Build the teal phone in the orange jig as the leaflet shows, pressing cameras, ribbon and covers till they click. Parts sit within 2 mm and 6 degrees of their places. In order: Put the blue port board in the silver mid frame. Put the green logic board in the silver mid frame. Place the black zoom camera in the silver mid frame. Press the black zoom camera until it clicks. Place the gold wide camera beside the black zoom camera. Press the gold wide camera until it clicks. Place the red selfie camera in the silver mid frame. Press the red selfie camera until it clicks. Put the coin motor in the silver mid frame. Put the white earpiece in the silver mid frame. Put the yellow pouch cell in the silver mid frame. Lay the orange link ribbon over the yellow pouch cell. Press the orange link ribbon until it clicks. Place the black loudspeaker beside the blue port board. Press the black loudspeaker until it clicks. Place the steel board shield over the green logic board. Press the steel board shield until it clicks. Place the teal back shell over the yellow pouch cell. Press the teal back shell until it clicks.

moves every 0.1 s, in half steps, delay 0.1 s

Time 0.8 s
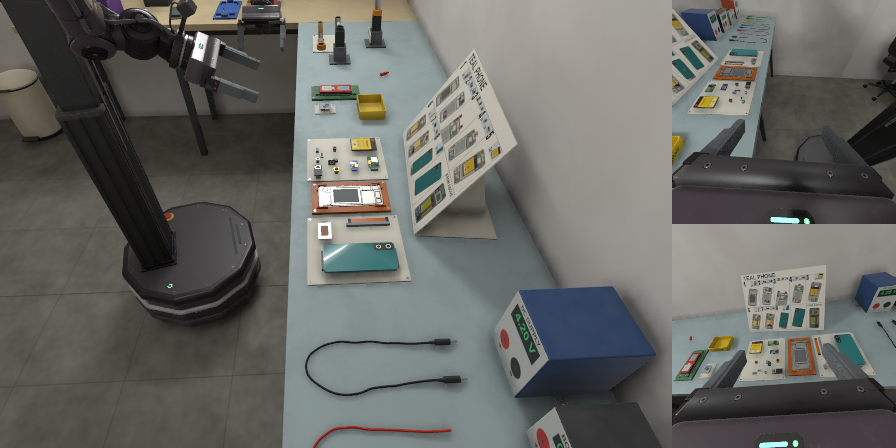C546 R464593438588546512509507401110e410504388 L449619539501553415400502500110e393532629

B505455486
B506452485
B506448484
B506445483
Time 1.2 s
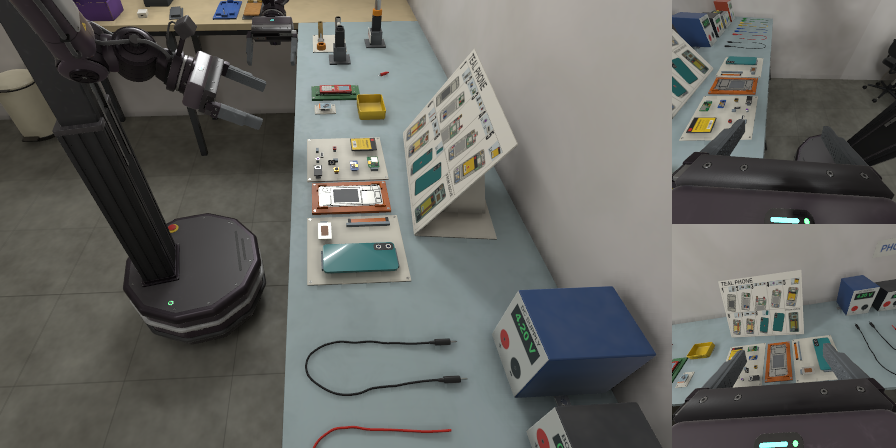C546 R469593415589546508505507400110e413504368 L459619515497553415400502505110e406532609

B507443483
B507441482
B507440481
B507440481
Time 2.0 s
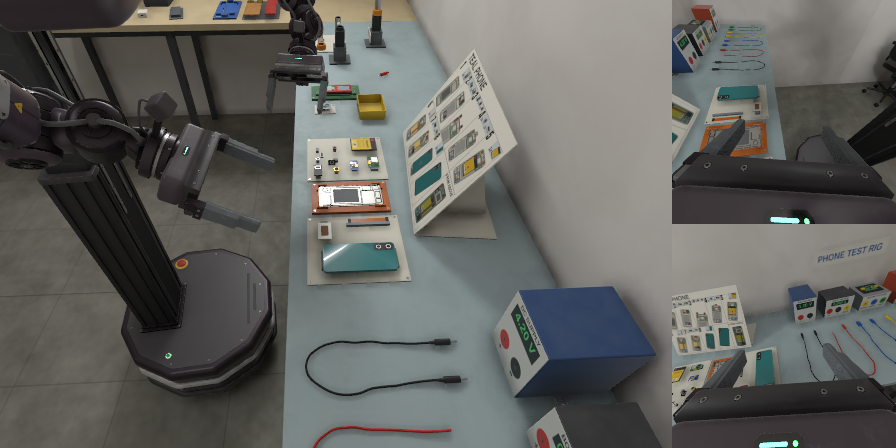C546 R478593353589546498494508400110e417504313 L479619454488553416401502516110e437532554

B506447484
B506451485
B505455486
B505459487
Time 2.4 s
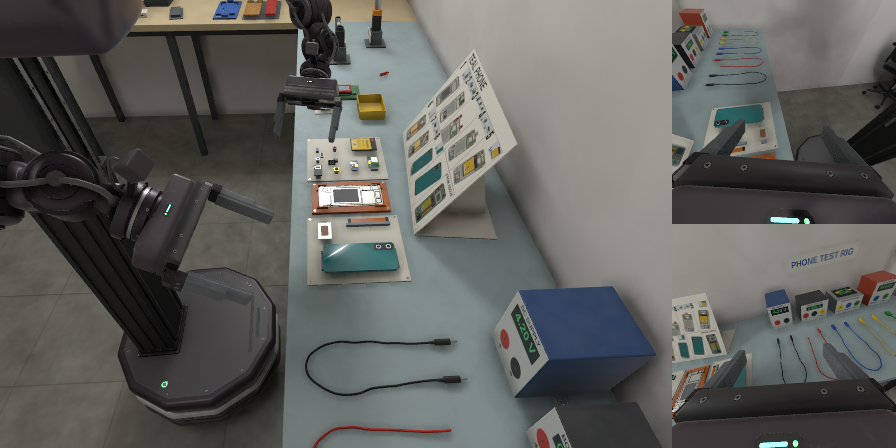C546 R479593325589546494489508401110e417504288 L486619426484554417402502521110e448532528

B504463489
B504469491
B503474492
B503480493
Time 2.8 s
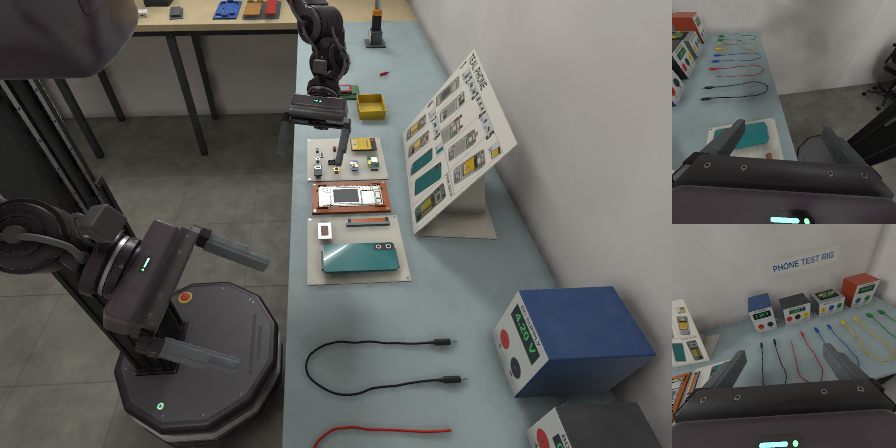C546 R479593307588546491486508401110e415504271 L489619408481554418403502524110e456532509

B502486496
B501492498
hold
hold
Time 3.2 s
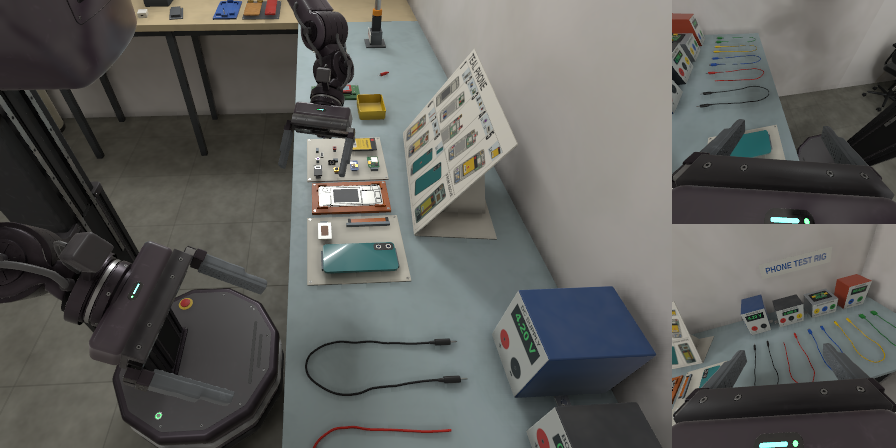C546 R479593301588546490485508401110e415504264 L490619401480554418403502525110e459532501

hold
L498500500502498500500
L498504502505494503500
L497510509509488507500
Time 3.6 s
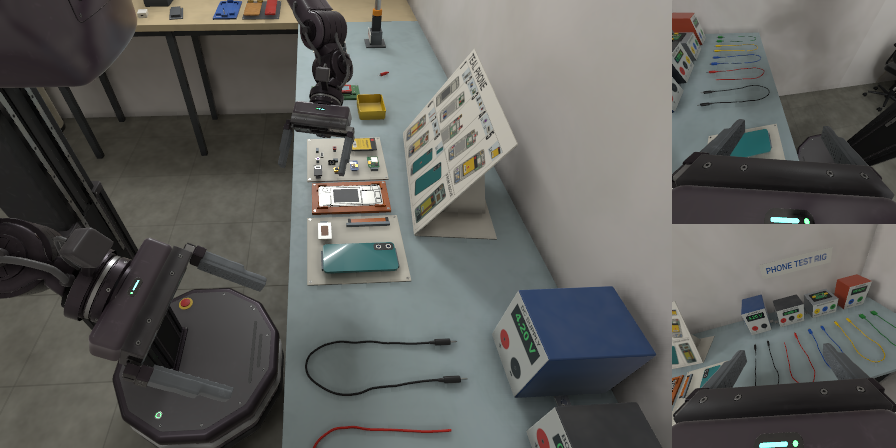C546 R479593301588546490485507401110e415504264 L490619402481554418403502524110e459532501

L496518517516480510500
L496522525522470513500
L493526531525462516500e481496519
L492526540527456518500e481492519
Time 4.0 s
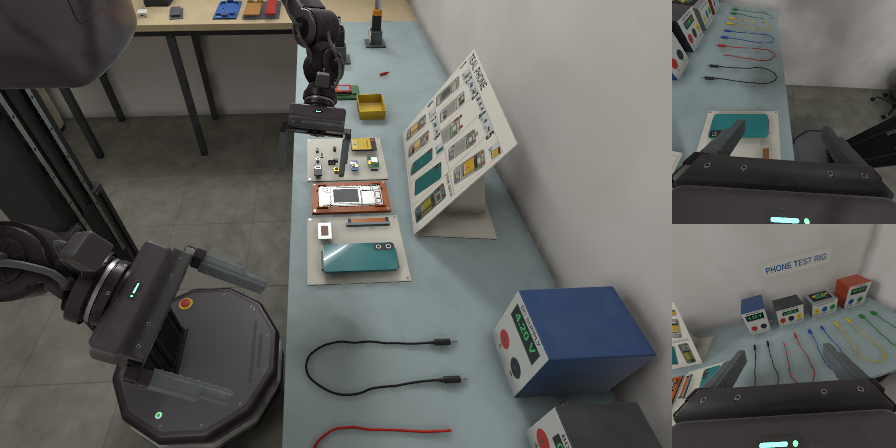C546 R479593301588546490485507401110e415504264 L490624406490564424401491505110e456532504

L493526546529450518500e479488521
L492524552531444518500e471494525
L491518560529438516500e464496528
L488510567528434512500e465490525
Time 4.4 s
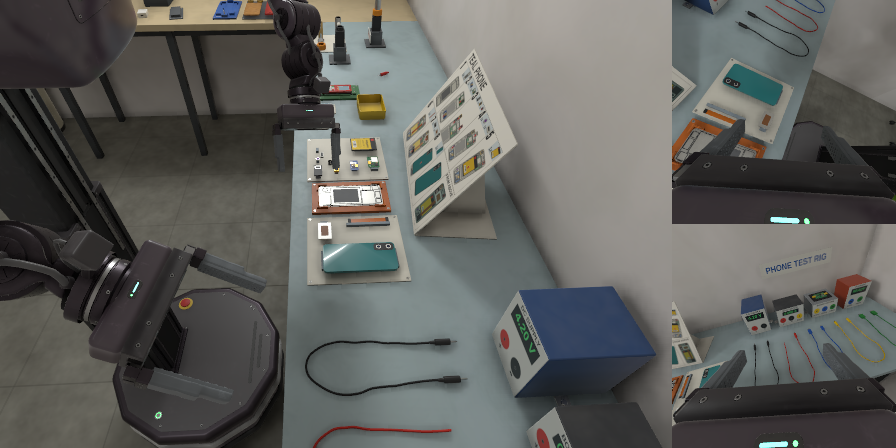C546 R479593301588546490485508401110e415504264 L488630416508579440410481462110e450530509

L486504569526432508500e465490524
L486494569521430505500e463490524
L486486569518432501500
L486480567518436497500
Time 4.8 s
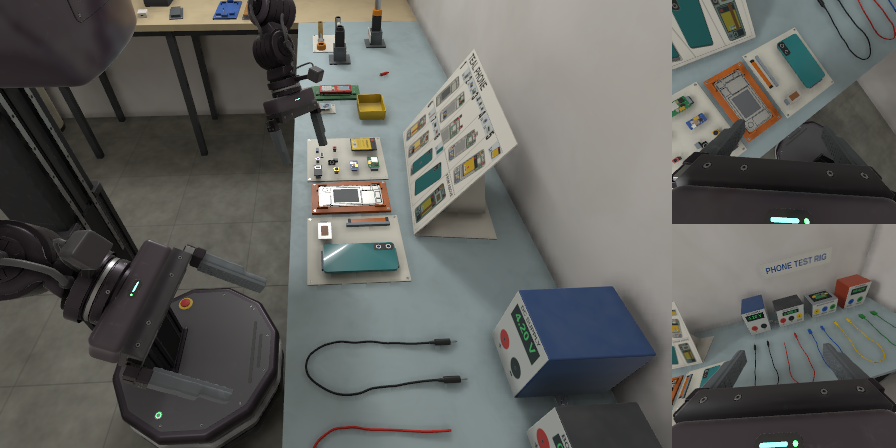C546 R479593301588546490485507401110e415504264 L486630431529589465443487419110e441528515

L485476563513440494500
L484472557511446490500
L485470551509452491500e478492513
L486472543505462491500e483488509
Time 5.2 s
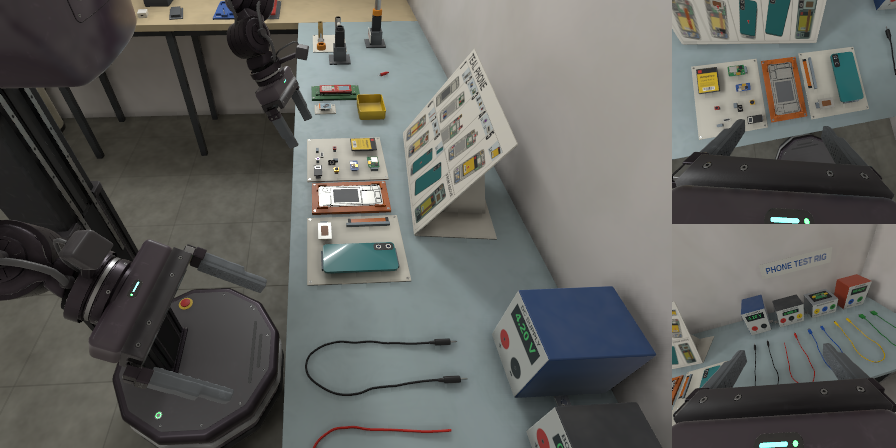C546 R479593301588546490485507401110e415504264 L483624445544589490484497401110e433527520

L489478532505472491500
L493484521503480493500
L496490511501488496500
hold
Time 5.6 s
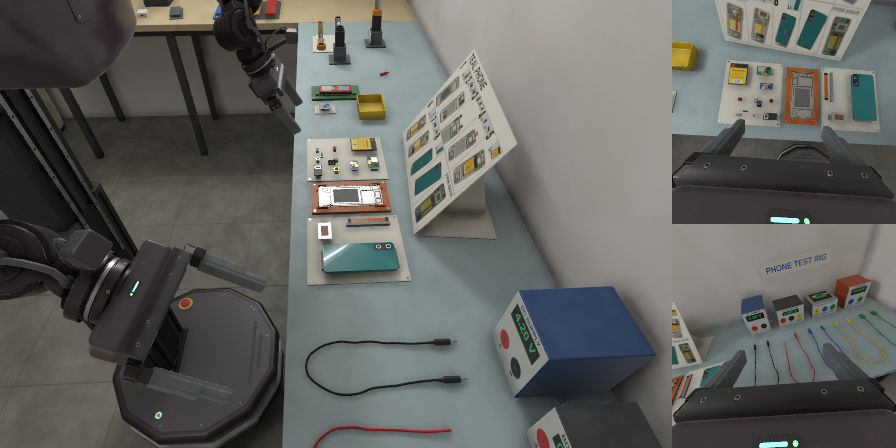C546 R479593301588546490485507401110e415504264 L481619451550587502504500400110e430525521

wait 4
L496500501
hold
hold
hold
R498504500 L496504503
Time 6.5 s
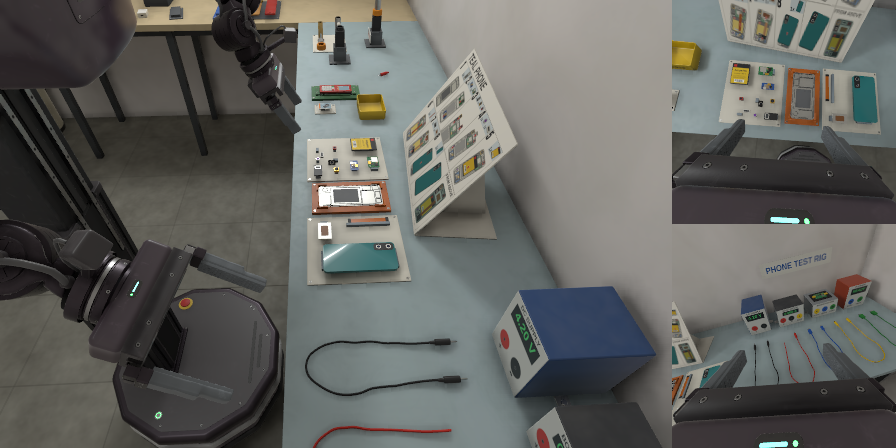C546 R479593301588546490485507401110e415504264 L481619451550587502505500400110e430525521

R498516500e500518500 L496516503e498516500
R498530502e500532500 L498532500e500534500
R498542502e500546500 L498544500e502542500
R498548500e500550498 L498550500e504542499
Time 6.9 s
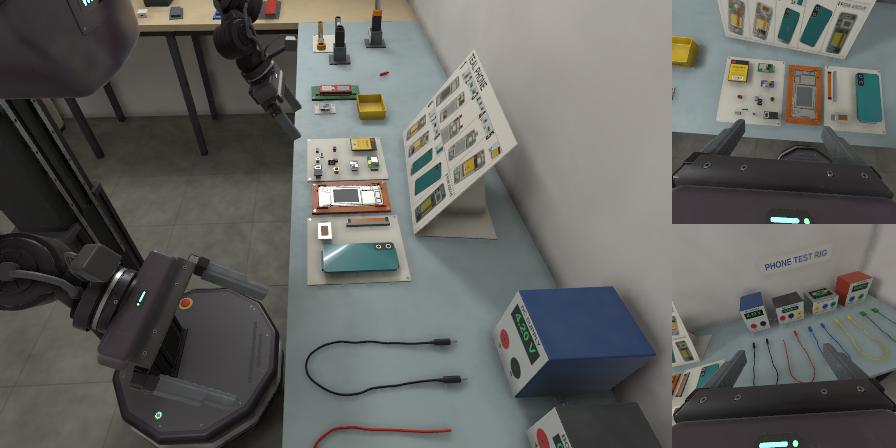C546 R479598301588546490485507401110e415508264 L481625451550587502505500400110e429529521

R498544500e500544500 L498544500e502540500
R498538500e500538500 L498536500e500538500
R496536501e500536500 L498534500e500538500
R496532501e500534500 L498534500e500536500
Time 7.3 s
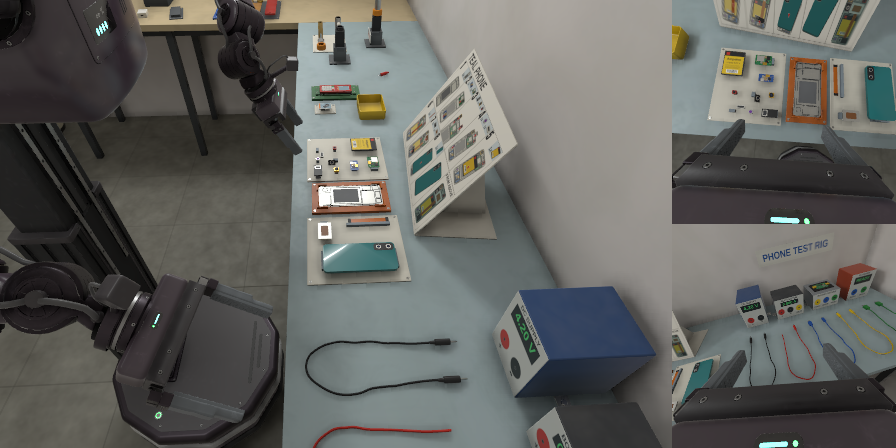C546 R479609301588546490485508401110e415518263 L481635451550587502505500400110e430538521

R498530502e500532500 L498532500e500532500
R498524502e500524500 L498524502e500528500
R498510500e500510502 L498512502e500520502
hold
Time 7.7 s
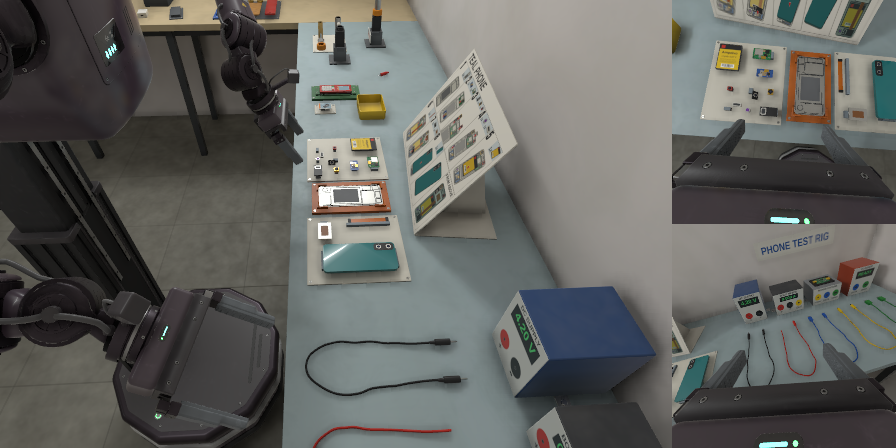C546 R479615301588546490485507401110e415525264 L481641451550587502504500400110e430545521

L498498500
hold
hold
hold
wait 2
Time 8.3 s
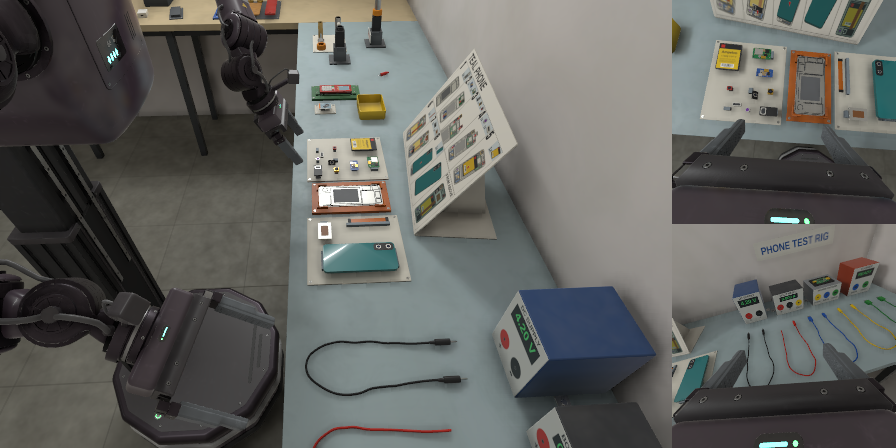C546 R479615301588546490485507401110e415525264 L481641451550587502505500400110e430546521

L503494504500500500460
L511492506500500500460
L528498514500500500460
L545510519
L558522525
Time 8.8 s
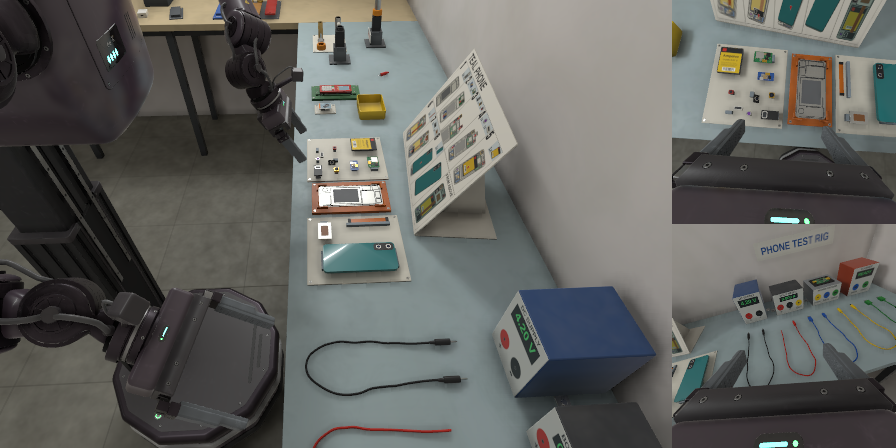C546 R479615301588546490485507401110e415525264 L484640452550587502504500400110e430546521

L567528530500500500460
L570534532500500500466
L569538530
L567540528
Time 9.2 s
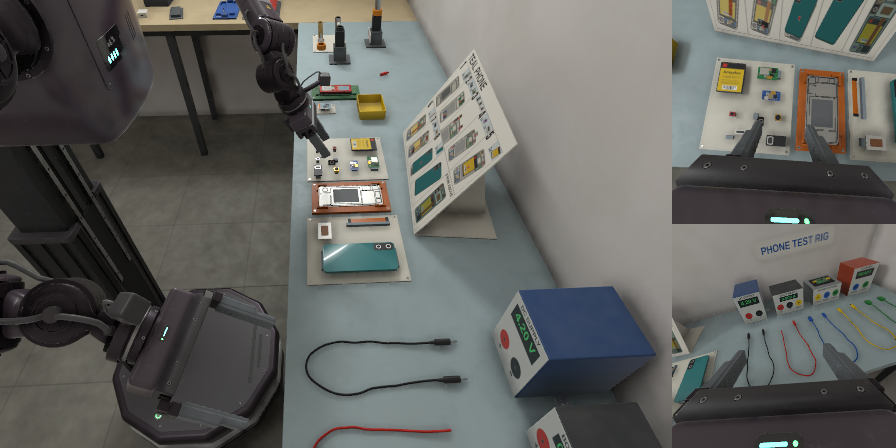C546 R479615301588546490485507401110e415525264 L499647459549587503505500400054e435547519

L565542529500500500500
L561544527e541514476
L552542522
L537534517500500500500
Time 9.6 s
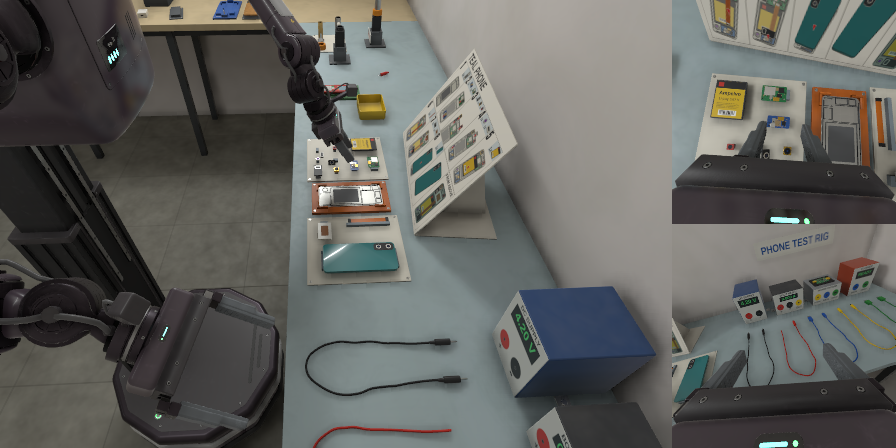C546 R479615301588546490485507401110e415525264 L514657465549587503504500400049e443551514

L520528511
L509516507
L500508502
hold
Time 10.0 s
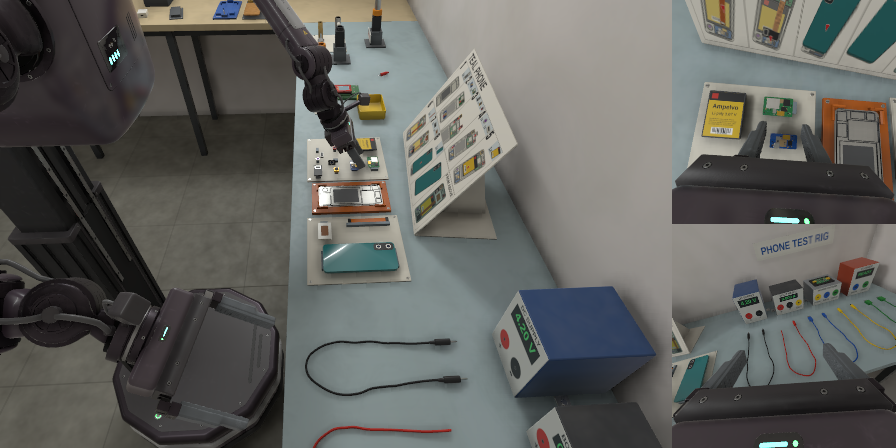C546 R479615301588546490485507401110e415525264 L520663467549587503504500400049e447553511

L498500500
hold
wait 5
L496500501498498500500
L494502499
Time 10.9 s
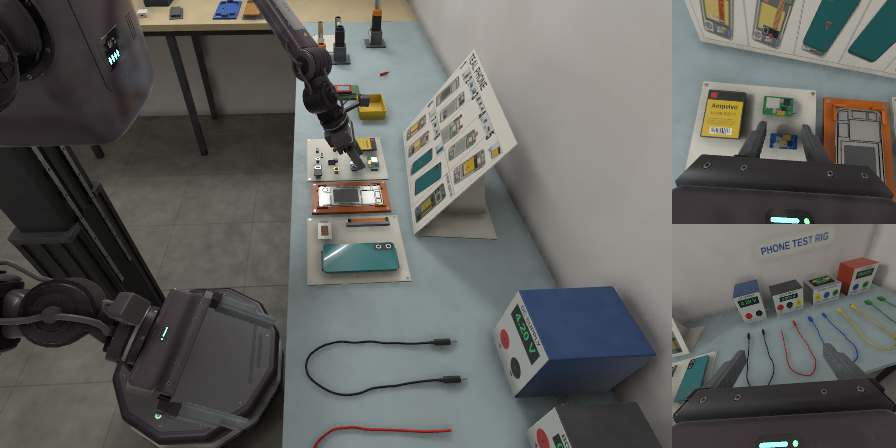C546 R479615301588546490485507401110e415525264 L520663467549587503504500400049e447554511

L494506499500498500500
L496506499
L498506500
L498504500
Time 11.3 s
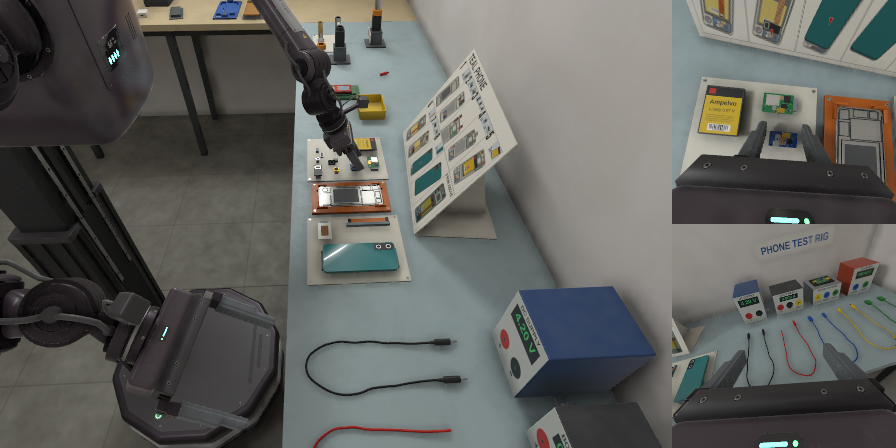C546 R479615301588546490485507401110e415525264 L519665467548587503506500400049e447554511

L498502500
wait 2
L498500500500500500497
L498500500500500500496
hold
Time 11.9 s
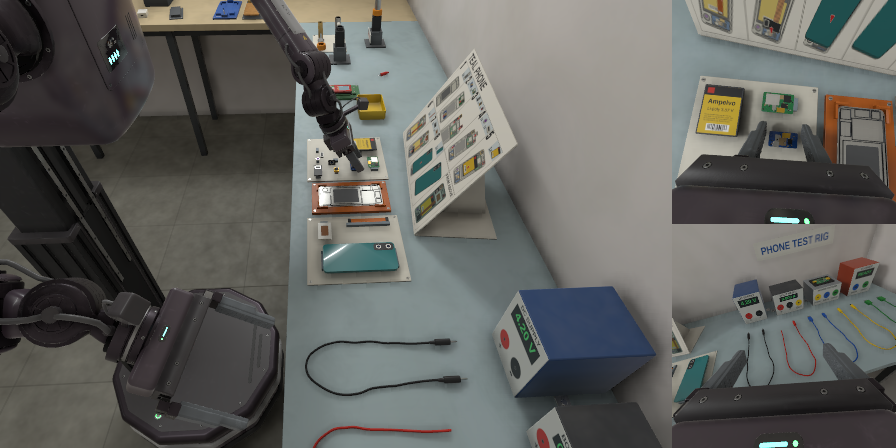C546 R479615301588546490485507401110e415525264 L519666467548587503506500400049e447555511

L498498500
hold
L498498500500500500497
hold
